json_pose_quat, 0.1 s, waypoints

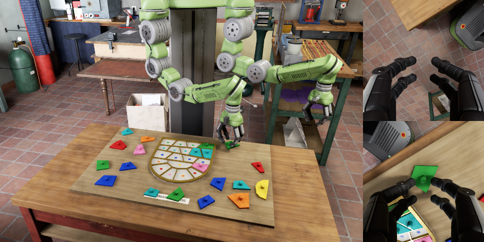R 426 98 49, 0 0 -100, 73 68 0, 26, tips 18 -21 146, 18 21 147, -18 21 147, -18 -21 146. L 394 492 106, 0 -1 -100, -77 -64 0, 26, tips 18 21 147, 18 -21 147, -18 -21 147, -18 21 147. Base. Camera 1410 -205 716, -87 8 -49, 10 99 -1
{"right": {"position": [0.426, 0.098, 0.049], "rotation": [0.001, -0.399, -0.917, 0.001], "gripper": 0.026, "thumb": [0.018, -0.021, 0.146], "index": [0.018, 0.021, 0.147], "middle": [-0.018, 0.021, 0.147], "ring": [-0.018, -0.021, 0.146]}, "left": {"position": [0.394, 0.492, 0.106], "rotation": [0.003, 0.906, -0.423, 0.001], "gripper": 0.026, "thumb": [0.018, 0.021, 0.147], "index": [0.018, -0.021, 0.147], "middle": [-0.018, -0.021, 0.147], "ring": [-0.018, 0.021, 0.147]}, "base": [0.000, 0.000, 0.000]}

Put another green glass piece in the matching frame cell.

{"right": {"position": [0.427, 0.098, 0.049], "rotation": [0.001, -0.399, -0.917, 0.000], "index": [0.018, 0.021, 0.146]}, "left": {"position": [0.394, 0.492, 0.107], "rotation": [0.003, 0.907, -0.422, -0.001], "gripper": 0.025}, "base": [-0.001, 0.000, 0.000]}
